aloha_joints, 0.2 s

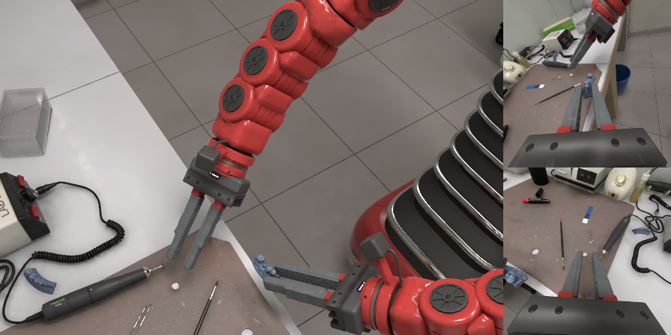R joints -45 29 29 -11 91 -10 66, 795 -45 54, 71 33 -63, 42 -91 0, 18. L joints 29 12 -9 14 48 -28 83, 703 62 72, 43 -78 -45, -90 -37 -22, 17. Torso joints 682. Camera 904 306 741, -32 -50 -80, -85 53 1
[0.510, 0.207, -0.161, 0.245, 0.833, -0.480, 1.449, 0.22, -0.787, 0.503, 0.505, -0.187, 1.592, -0.177, 1.144, 0.23, 0.682]

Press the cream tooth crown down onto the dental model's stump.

[0.543, 0.215, -0.150, 0.236, 0.877, -0.499, 1.369, 0.00, -0.762, 0.476, 0.456, -0.166, 1.662, -0.170, 1.186, 0.23, 0.682]
